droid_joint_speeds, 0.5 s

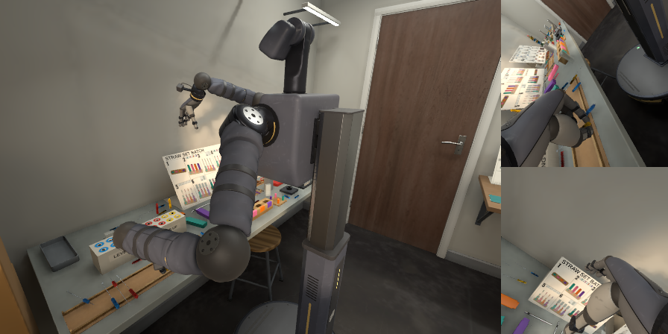R joints 96 10 -75 85 -121 96 -110, 586 38 438, 0 0 -100, 100 0 0, 96, tips 15 -12 123, 21 106 124, 4 106 125, -13 107 122, -28 104 102. L joints -48 43 29 110 92 -71 -109, 242 401 57, 24 1 -97, -5 100 0, 0, tips 15 -37 125, 16 -58 126, 7 -44 71, -9 -40 64, -21 -39 58. Torso joints 802. Base. Camera -343 685 603, 61 -73 -32, -76 -65 1

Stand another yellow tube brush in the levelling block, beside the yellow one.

[0.00, 0.00, 0.00, -0.01, 0.00, 0.00, 0.00, 0.00, 0.000, 0.000, 0.000, 0.000, 0.000, 0.000, 0.000, 0.000, 0.000, 0.000, 0.000, 0.000, 0.000, 0.000, 0.000, -0.08, 0.08, 0.12, 0.24, 0.01, -0.08, 0.48, 1.00, 0.000, 0.000, 0.000, 0.000, 0.000, 0.000, 0.000, 0.000, 0.000, 0.000, 0.000, 0.000, 0.000, 0.000, 0.000, 0.000, 0.000, 0.000, 0.000]
